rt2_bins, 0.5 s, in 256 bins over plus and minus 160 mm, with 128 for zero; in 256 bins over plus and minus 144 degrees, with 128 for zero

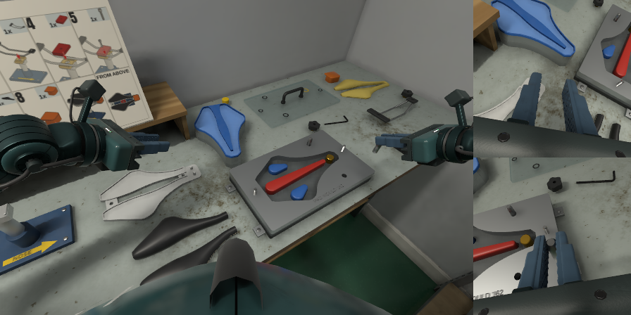R 512 -357 962, 73 37 -58, 45 -89 -1, 11. L 451 163 1009, 62 -53 -57, -65 -76 1, 25. Base. Head 0 47. Camera 109 0 1331, 68 0 -73, 0 -100 0

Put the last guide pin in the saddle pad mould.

0 102 179 99 128 128 131 255 128 128 128 128 128 128 197 128 128 128 128 128
